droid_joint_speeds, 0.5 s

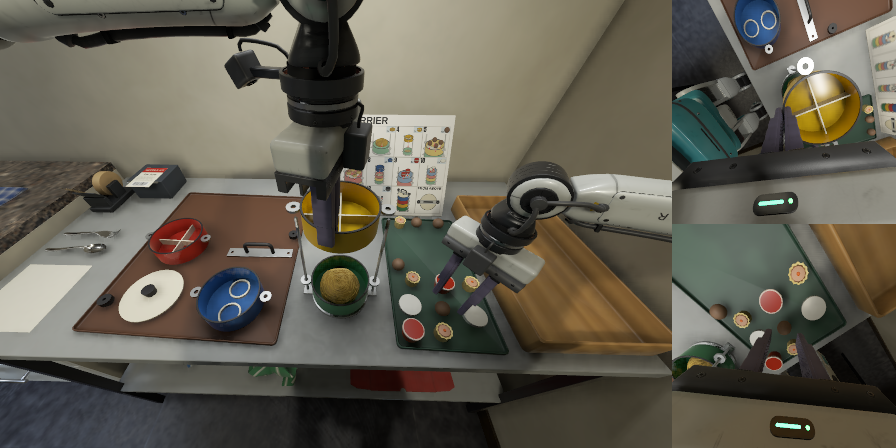R joints 100 61 -107 120 -83 78 -72, 370 -237 71, -7 10 -99, -78 -63 0, 46. L joints 119 16 -92 99 -61 91 -24, 370 12 262, 0 0 -100, 96 -29 0, 4. Torso joints 381. Base. Head 0 45. Camera 151 0 503, 71 0 -71, 0 -100 0

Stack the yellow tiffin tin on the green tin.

[0.00, 0.00, 0.00, 0.00, 0.00, 0.00, 0.00, 0.64, 0.01, 0.01, 0.02, 0.06, 0.00, -0.01, 0.01, 1.00, 0.000, 0.000, 0.000, 0.000, 0.00, 0.00]
